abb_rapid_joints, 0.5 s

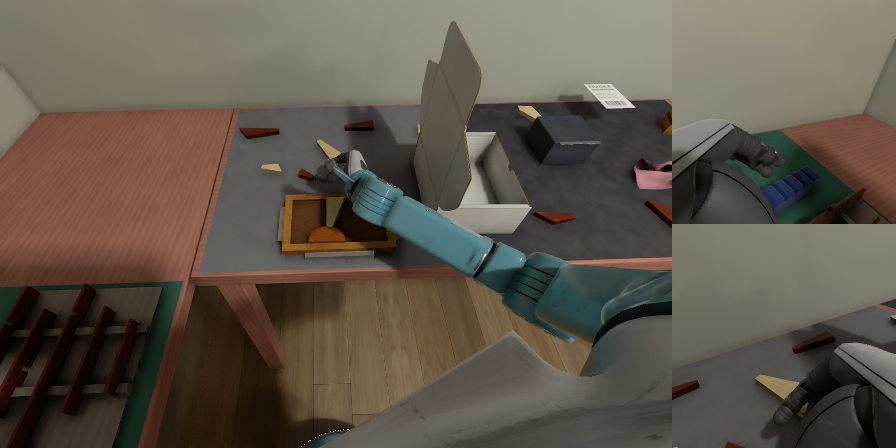R joints 24 29 -30 92 -14 -46 123, 625 -258 46, 69 45 -56, 55 -84 1, 14, tips 15 26 124, 15 67 125, 6 44 74. L joints -40 30 46 133 65 -41 52, 359 421 158, 58 -58 -57, -71 -71 0, 96, tips 15 12 123, 21 -106 124, 4 -106 125. Torso joints 304. Base. Head -27 53. Camera 136 -34 552, 54 -28 -79, -46 -89 0
T_ROB_R: MoveAbsJ [24.4,28.8,-29.6,91.8,-14.4,-45.5,122.5], vmax, fine, tool0;
T_ROB_R: g_MoveTo 13.9;
T_ROB_R: Set_thumb [15.0,26.4,124.1];
T_ROB_R: Set_index [15.5,66.7,125.2];
T_ROB_R: Set_middle [6.1,43.8,74.3];
T_ROB_L: MoveAbsJ [-39.6,29.8,46.4,132.6,64.9,-40.5,52.3], vmax, fine, tool0;
T_ROB_L: g_MoveTo 96.0;
T_ROB_L: Set_thumb [15.2,12.0,123.1];
T_ROB_L: Set_index [21.2,-105.6,124.2];
T_ROB_L: Set_middle [4.1,-106.2,125.3];
Set_torso [304.1];
Set_base [0.0,0.0,0.0];
Set_head [-27.3,52.6];

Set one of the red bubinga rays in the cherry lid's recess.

T_ROB_R: MoveAbsJ [28.7,23.1,-30.4,81.7,-17.9,-41.5,122.9], vmax, fine, tool0;
T_ROB_R: g_MoveTo 14.2;
T_ROB_R: Set_thumb [15.0,26.0,124.2];
T_ROB_R: Set_index [15.4,66.7,125.1];
T_ROB_R: Set_middle [6.0,43.8,74.9];
T_ROB_L: MoveAbsJ [-39.7,29.8,46.5,132.7,64.9,-40.6,52.3], vmax, fine, tool0;
Set_base [0.1,-0.1,0.0];
